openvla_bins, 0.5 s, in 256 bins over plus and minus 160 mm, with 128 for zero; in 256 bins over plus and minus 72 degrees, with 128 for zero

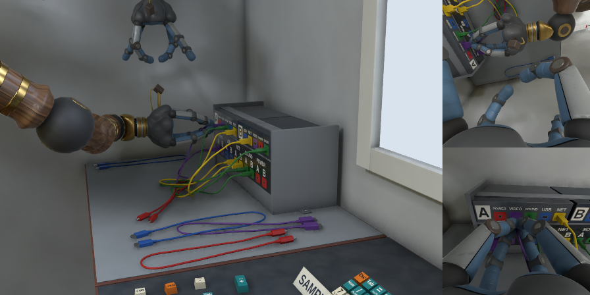R -41 -65 1388, 97 -3 24, 16 82 -55, 0, tips 0 -9 180, 8 1 180, 1 10 180, -11 0 179. L -190 -249 1366, 3 97 23, -66 19 -73, 23, tips 0 22 163, 146 0 158, 0 -21 162, -144 0 159. Base. Camera 1209, -3 -97 -23

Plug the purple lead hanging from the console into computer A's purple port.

135 127 129 128 128 128 0 128 128 128 128 128 128 128 128 128 128 128 128 128 128 128 128 128 128 31 128 128 128 128 128 128 128 128 128 128 128 128 128 128 128
